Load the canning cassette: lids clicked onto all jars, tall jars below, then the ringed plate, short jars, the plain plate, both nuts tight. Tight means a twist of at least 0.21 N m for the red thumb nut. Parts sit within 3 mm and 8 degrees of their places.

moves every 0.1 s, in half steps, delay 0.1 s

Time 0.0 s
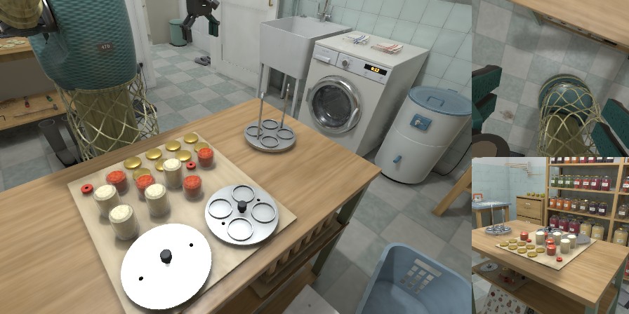C541 R469577519500600500425500434112e394501426

hold
E490501
E466504
E438506
E423508
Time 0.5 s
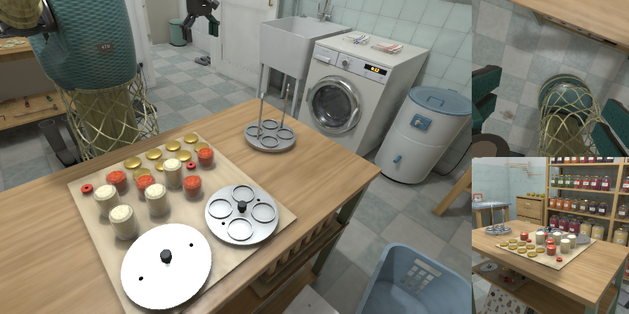C541 R469577519500600500425500434112e394501426

E430507
E455505
hold
hold
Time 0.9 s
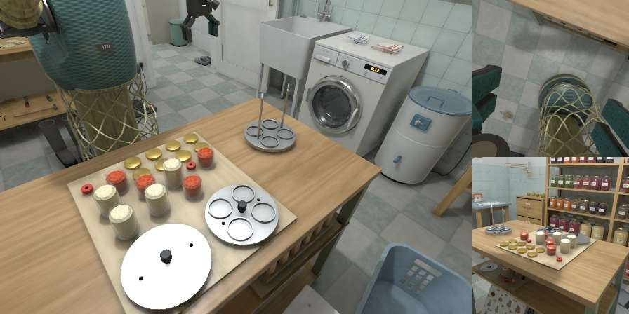C541 R469577519500600500425500434112e394501426

hold
hold
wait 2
B501500502
B505500514
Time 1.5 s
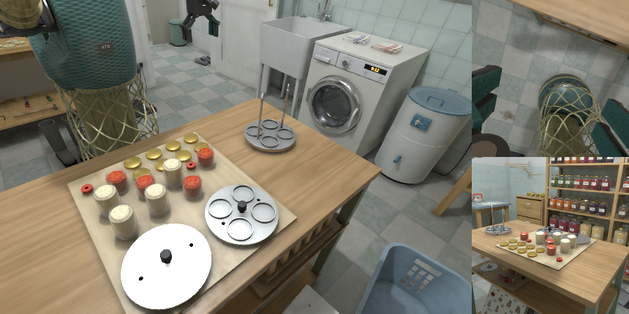C541 R469577519500600500425500434112e395501426

B511500531
R504502502 B517501547
R505502503 B520501556
B521501557
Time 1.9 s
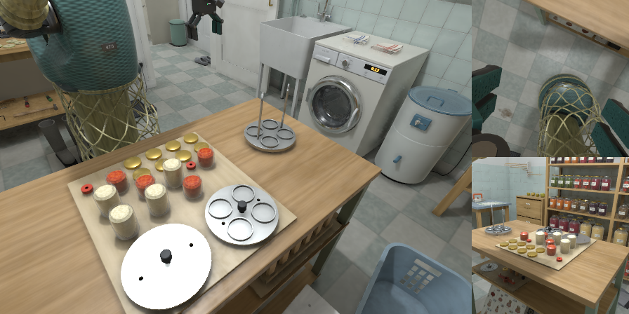C541 R476577529500600500432500426112e415501430

B519501551
B513501538
R498500499 B507500519
hold
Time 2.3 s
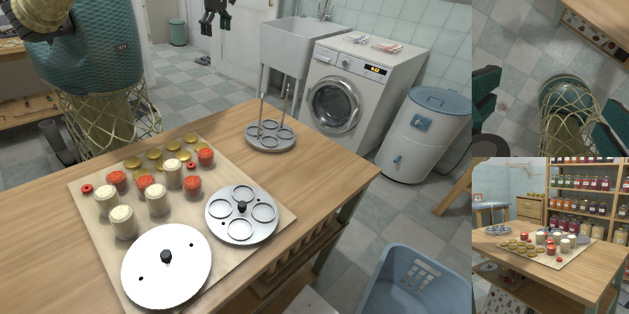C541 R483578543500600500443500418112e433501435

R495498496
hold
R502500501
hold
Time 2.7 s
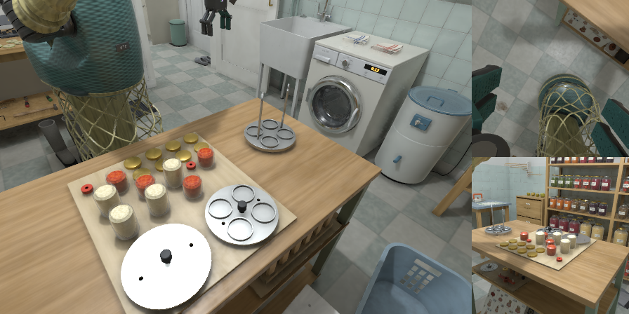C541 R483578542500600500443500418112e433502435

hold
hold
hold
hold
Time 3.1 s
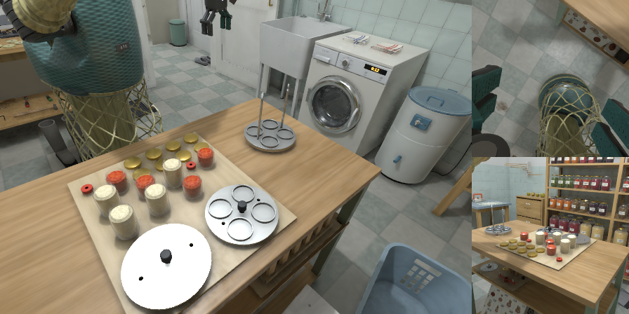C541 R483577542500600500443500418112e433501435

R497508479500502500500
R492518454500504500460
R486530426500506500460
R484536411500506500460
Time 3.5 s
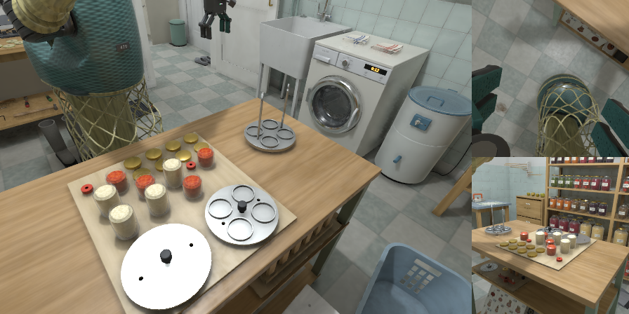C541 R481581533500600500441500420098e429503427

R483538405500506500462
R483540402500508500500
R483540402500508500500
R483540402499508502500
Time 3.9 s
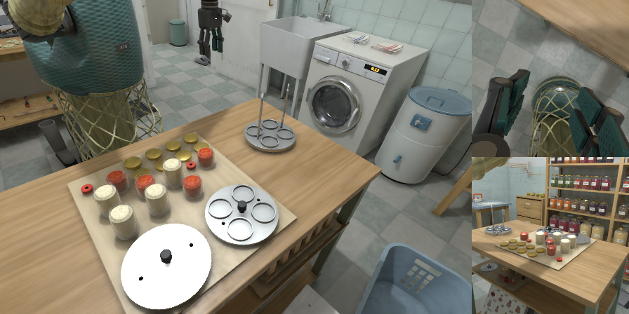C541 R478590512501600501436501423061e419508410

R483538405499508502500
R483540405499508502500
R484540403500508500500
R483538402500506500500
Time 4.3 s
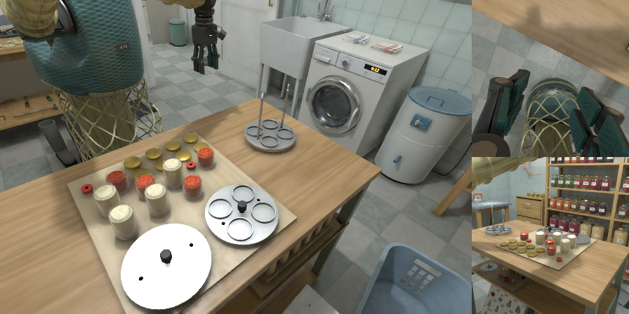C541 R474599491500600501432501427061e406514395

R483538402499506502500
R483540405497508500500
R483540405498508499500
R484540403500508500500
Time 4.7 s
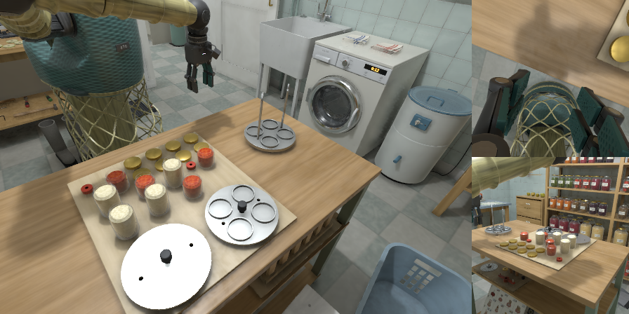C541 R470608469500600500428501430061e392520383

R484538403500508500500e435534456
R484540403497508500500e435534459
R483540405497508500500
R485536409500506500500
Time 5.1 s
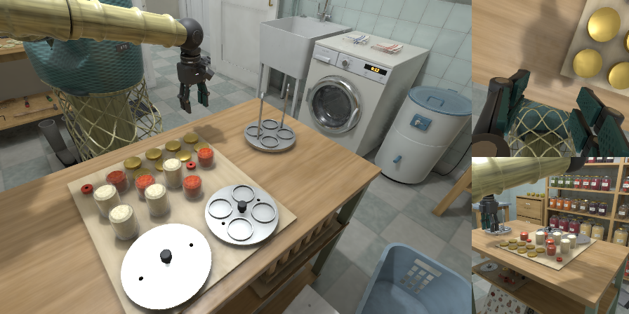C541 R466617448500600500424500435061e377527374

R488528427500506500500
R490522450
R497510476
R500502494
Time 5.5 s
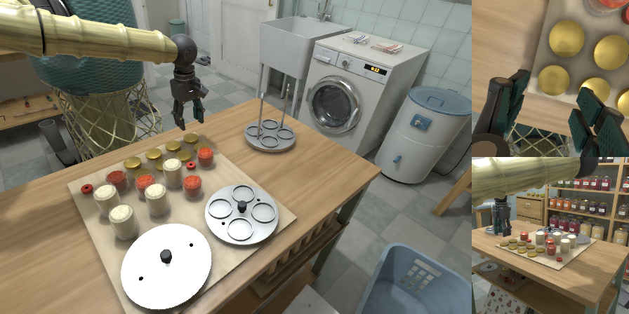C541 R464622436500600501422500437061e369530370

hold
hold
R498522499
R500544497
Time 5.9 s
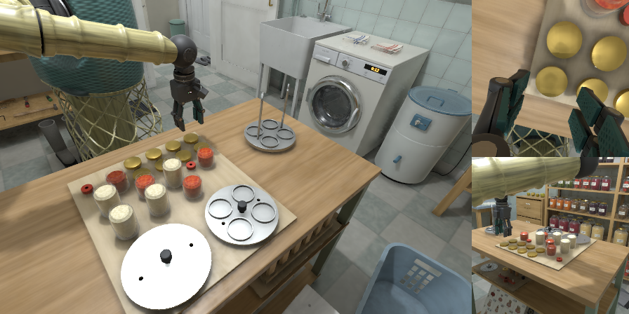C541 R464623436500600500422500437061e370531370

R500556497
R501552498e508530496
R500544500
R500530503
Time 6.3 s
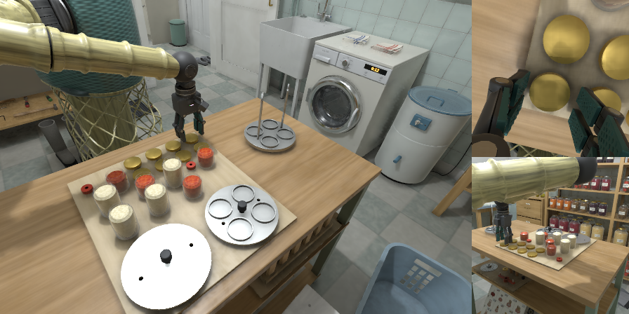C541 R464635435500600500422500437061e372537369

R500516503
hold
hold
hold
hold
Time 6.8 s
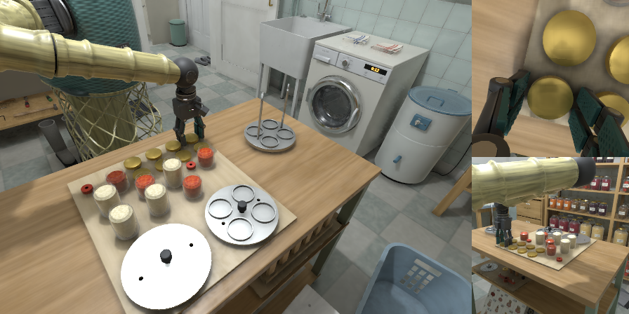C541 R464637436500600500422500437061e372538369

R500500500500502500482
hold
hold
hold
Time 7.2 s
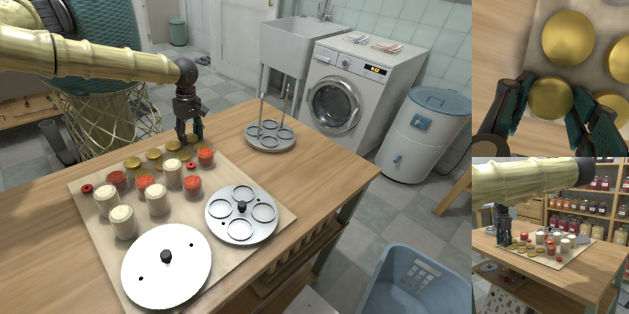C541 R464637435500600500422500438050e372538369

R500494500
R503474497
R505450491
R516432472
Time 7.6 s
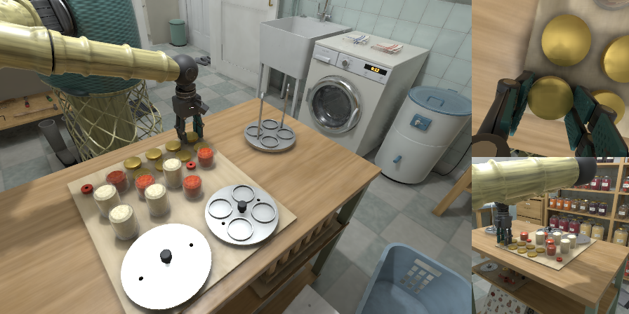C541 R464631434500600500422500438050e371535369

R528424451
R538432430e483482499
R544446419e488490498
R546458414e497494500
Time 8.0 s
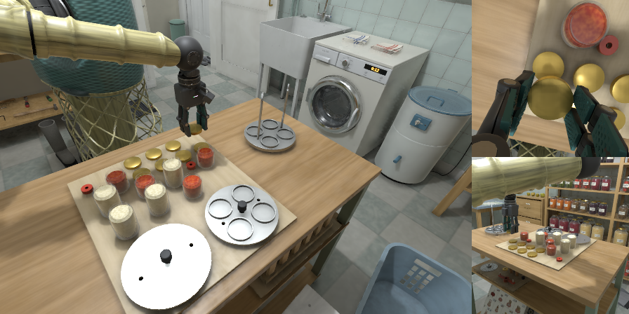C541 R472617420500600501422500438050e367530369

R546462414
R537472431
R526480451
R515490476
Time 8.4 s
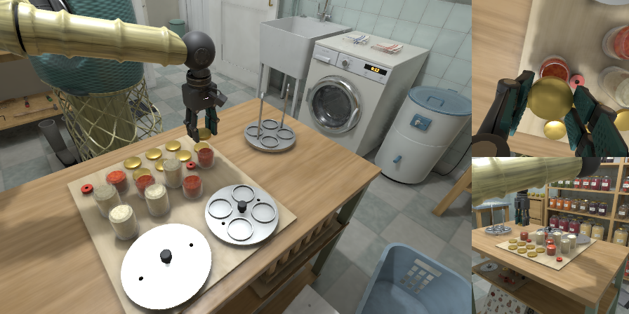C541 R480611405500600501422500438050e367529370

R505496494
hold
hold
R499520502
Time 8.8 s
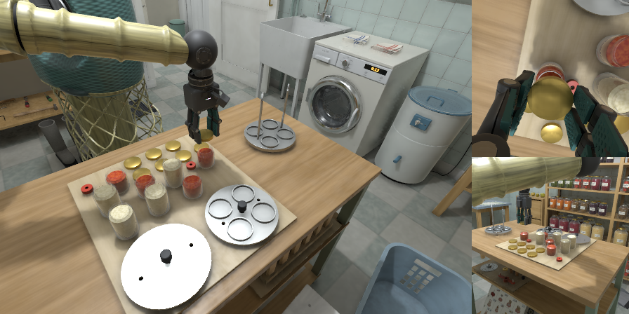C541 R480610404500600500422500438050e368529370

R499542502
R500554503
R502552501
R500540500
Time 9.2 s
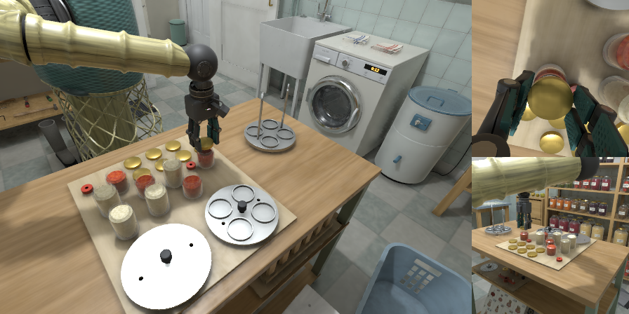C541 R480620404500600500422500438050e369533369

R499528502
R499520502
R500516500
hold
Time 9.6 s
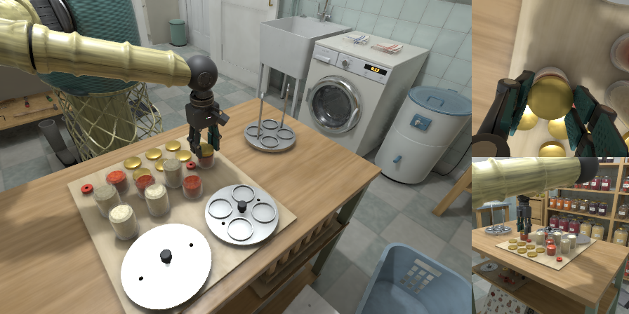C541 R480624404500600500422500438050e370535369

hold
R499506502
R499500502
R499498502
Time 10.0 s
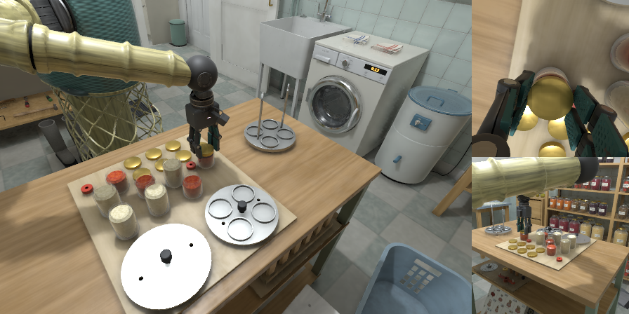C541 R480624404500600500422500438050e370535369

hold
hold
R500498500
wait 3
R500498500500498500510
hold
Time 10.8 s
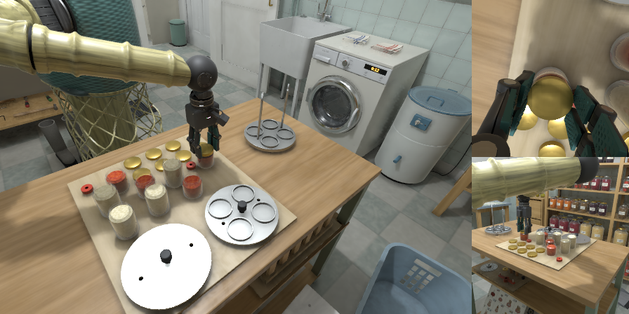C541 R480624404500600500422500438050e370535369

hold
hold
hold
hold
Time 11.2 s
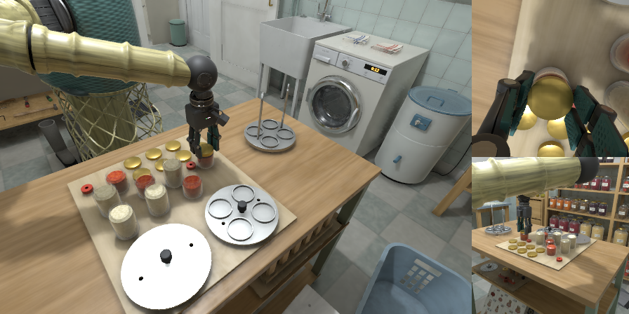C541 R480624404500600500422500437059e369535369

hold
hold
R500488503
R499468504
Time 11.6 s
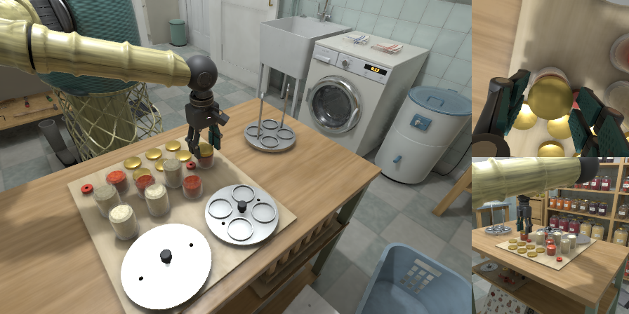C541 R480623404500600500422500437060e369534369

R496446517e493480502
R490430534e492472504
R485432552e496466507
R479448571499500502500e501468508
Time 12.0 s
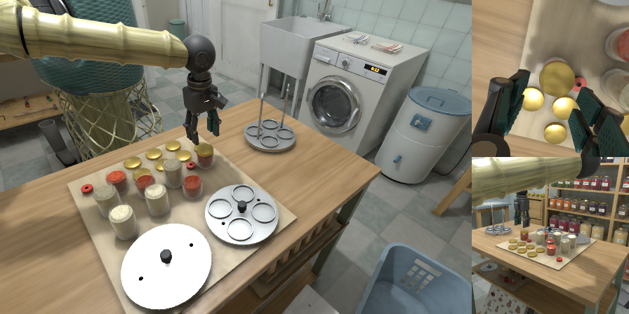C541 R478610411500600500422500437060e368528370

R478490570
R486544551
R492584528
R497598510
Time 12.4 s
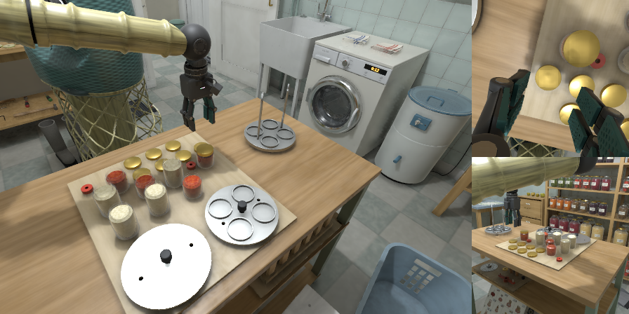C541 R475617422499600499422499437060e371529371

R499582504
R500560503
R500536500
R500514500
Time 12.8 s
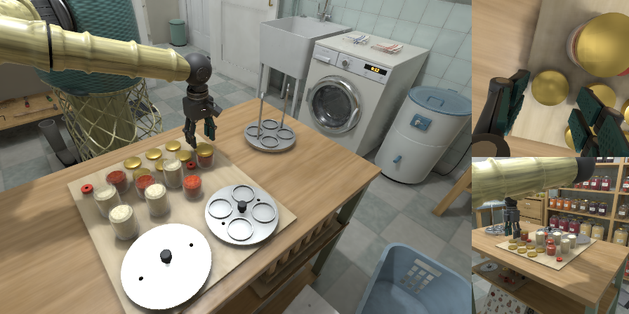C541 R475631423499600500422499437060e374535370

hold
hold
hold
R500514500
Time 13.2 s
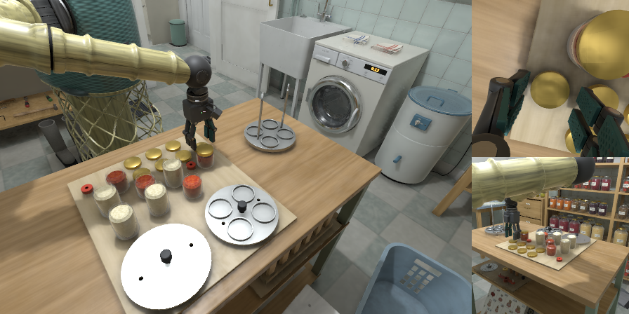C541 R475631423500600500422500437060e373535370

R500526500e503520497
R502528501
R502522501
hold
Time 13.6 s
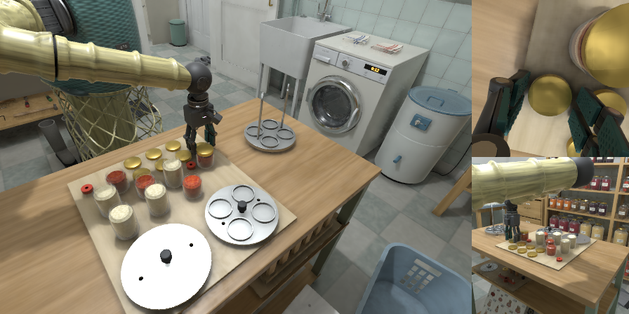C541 R475636422499600500422499437060e375539370

R499502502
hold
hold
R500500500500500500483
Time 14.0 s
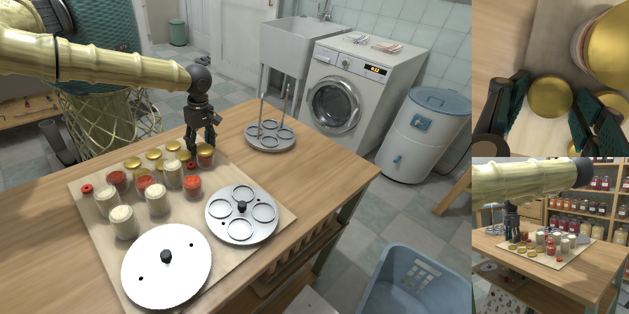C541 R475637423500600500422500437060e375539370

hold
hold
hold
R502496501
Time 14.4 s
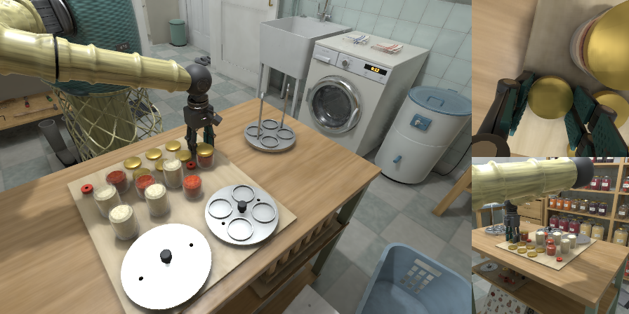C541 R475637422500600500422500437050e374539370

R502480501500500500492
R500458500
R495432496
R493414489
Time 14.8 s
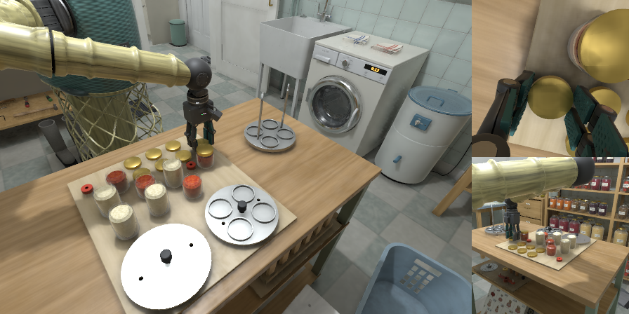C541 R474628422500600500422500437050e372535370

R489412473
R482422453
R474440434
R469456422e435498484
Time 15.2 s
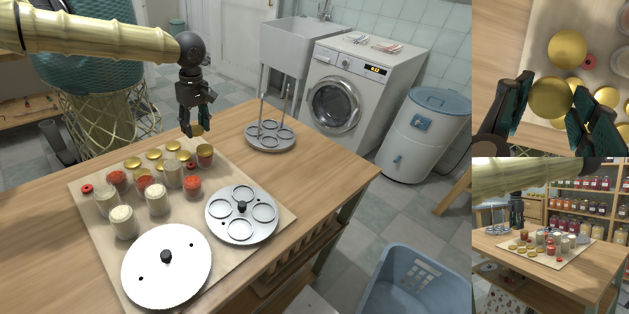C541 R471611412500600500422500437050e362528368

R466470416
R465478414
R465482414
R469484419498502499500
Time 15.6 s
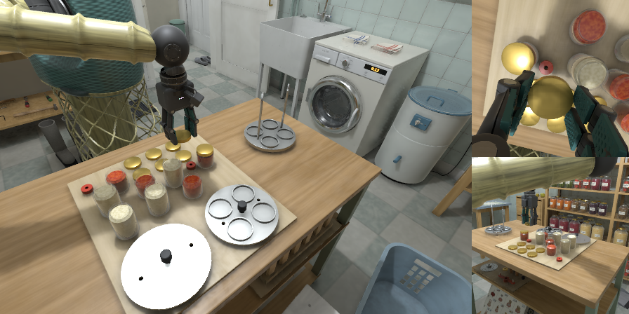C541 R463606393500600500422500437050e348529365

R475488437
R482492456
R492496478
hold
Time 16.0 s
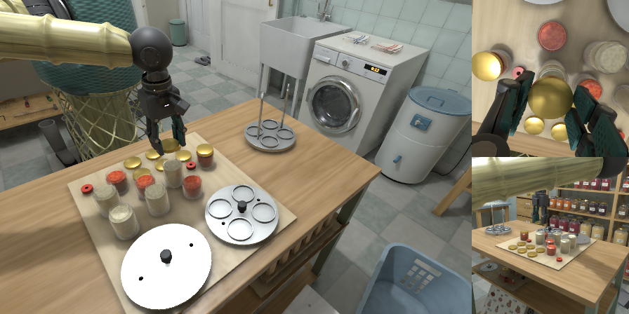C541 R459604383500600500422501438050e341530364

R500498503
hold
hold
hold
hold
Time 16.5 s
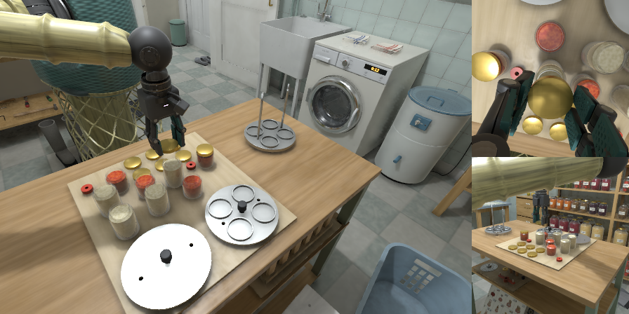C541 R459604383500600500422500438050e341530365

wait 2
R502520501
R502540501
R502552501
R502550501500498500500e507526495
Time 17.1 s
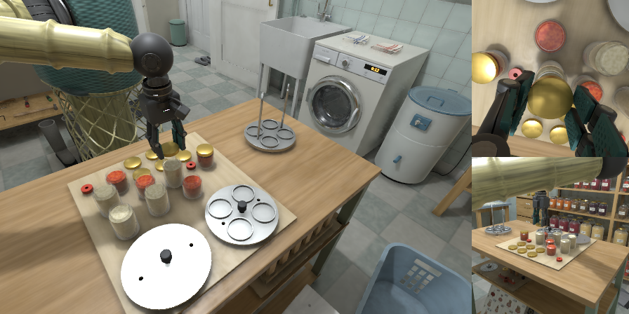C541 R459610383500600500422500438050e342532364

R502538501
R502526501500500500500
R500518503
R500514503
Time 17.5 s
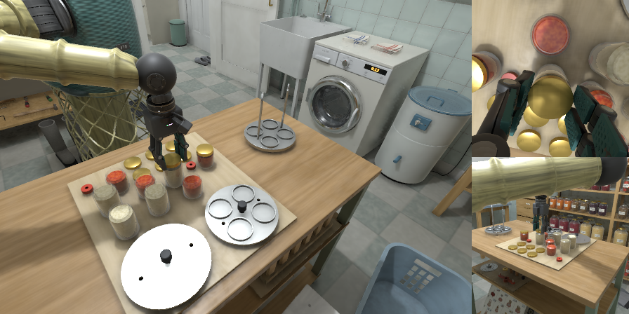C541 R459618383500600500422500437050e343535364

R502514501
R502512501
R500506500
R499498502
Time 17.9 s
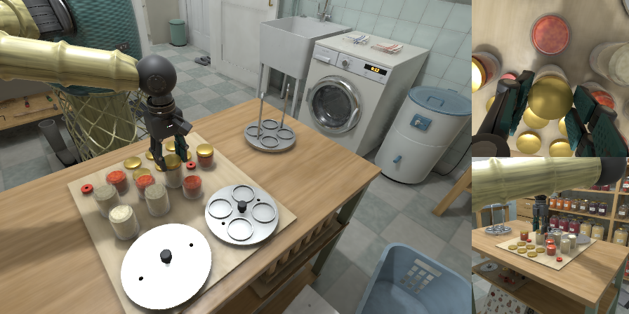C541 R459618383500600500422500437050e343535364

hold
hold
R502496501500500500510
hold
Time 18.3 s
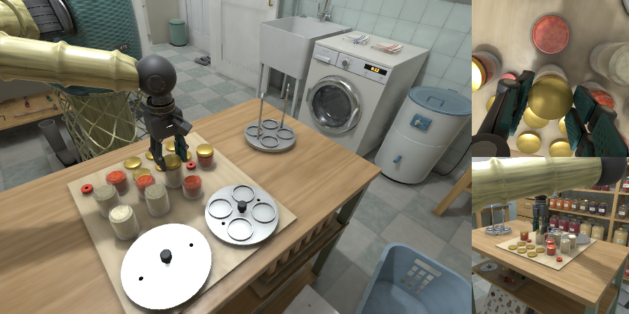C541 R459618383500600500422500437050e343535364

hold
hold
R499496502
R496480507
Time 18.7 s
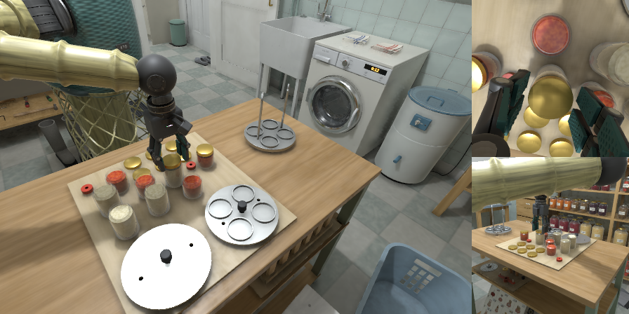C541 R459617383500600500422500437060e343535364

R490464515
R472460539
R457472561
R453508565
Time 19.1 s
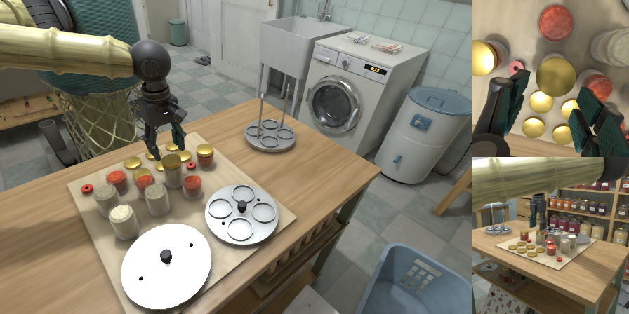C541 R454610391500600500422500437060e338532364

R460546557
R473576538e495532493
R487586518
R495572506
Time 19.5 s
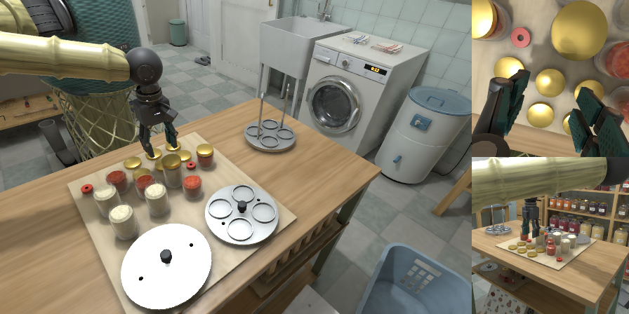C541 R447624399500600500422500437060e337537363

R500548503
R500524503
hold
hold
